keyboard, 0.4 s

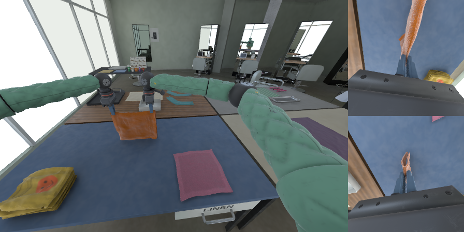R -151 406 676, 0 100 0, 11 0 -99, 6. L -395 405 646, 0 100 0, 12 0 -99, 5. Base. Head -7 33. Camera 1475, 0 55 83, 100 0 0

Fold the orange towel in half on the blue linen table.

R> d1 f19 s10 i2 j1 L> d2 f19 s8 i3 x5
